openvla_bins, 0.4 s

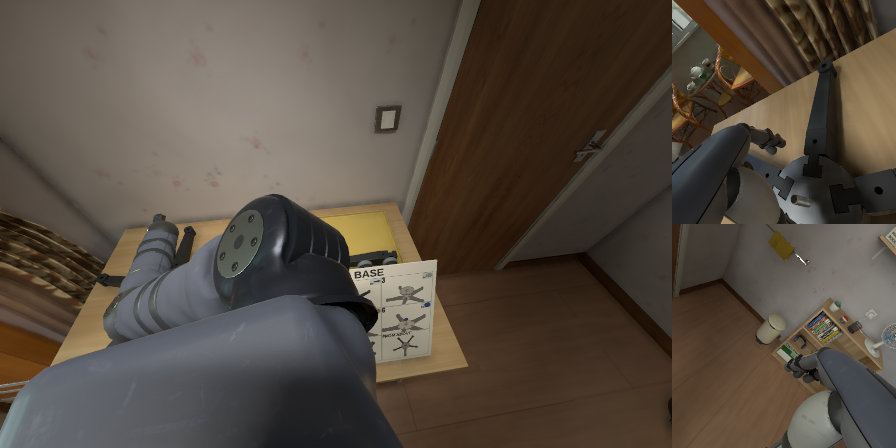R 490 340 12, 0 67 74, 95 -23 21, 96, tips 15 -12 123, 21 106 124, 4 106 125, -13 107 122, -28 104 102. L -557 182 783, 0 67 74, 90 -33 30, 96, tips 15 10 124, 24 -104 125, 6 -104 125, -10 -41 66, -21 -39 60. Base. Head 72 48. Camera 786, 0 -67 -74

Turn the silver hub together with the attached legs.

128 128 128 128 128 128 255 128 128 128 128 128 128 128 128 128 128 128 128 128 128 128 128 147 149 128 128 128 254 128 128 128 128 128 128 128 128 128 128 128 128 128 128 128 128 128 128 128 128
